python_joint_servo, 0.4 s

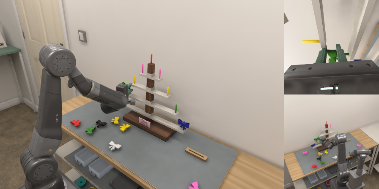R joints 12 26 102 140 45 -63, 650 29 226, 97 26 -1, 0 -6 -100, 26. Torso joints 336. Base. Camera -160 -703 773, 69 55 -48, 63 -78 2
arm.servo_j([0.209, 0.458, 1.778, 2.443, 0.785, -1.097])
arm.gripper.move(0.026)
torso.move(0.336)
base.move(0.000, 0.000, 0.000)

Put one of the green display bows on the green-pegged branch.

arm.servo_j([0.210, 0.479, 1.785, 2.458, 0.808, -1.121])
arm.gripper.move(0.020)
